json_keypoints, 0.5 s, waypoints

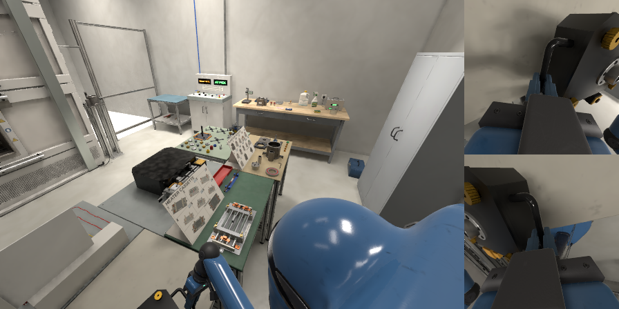R 407 -178 122, 0 50 -87, 1 -87 -50, 12. L 406 181 121, 0 -50 -87, -1 -87 50, 12. Base. Head -48 30. Camera 99 -66 946, 58 -64 -50, -74 -67 0
{"right": {"points": [406.9, -238.0, 225.7, 406.7, -164.6, 129.4, 406.9, -192.2, 113.7]}, "left": {"points": [406.2, 241.1, 224.9, 406.2, 167.4, 128.9, 406.5, 194.8, 113.1]}, "base": [0.0, 0.0, 0.000], "head": [-0.838, 0.524]}

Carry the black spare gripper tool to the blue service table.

{"right": {"points": [403.0, -240.1, 233.1, 403.2, -171.6, 134.0, 403.2, -188.9, 124.1]}, "left": {"points": [402.8, 242.5, 232.8, 402.3, 173.3, 134.2, 402.6, 190.6, 124.1]}, "base": [-43.4, -54.0, -0.293], "head": [-0.836, 0.525]}
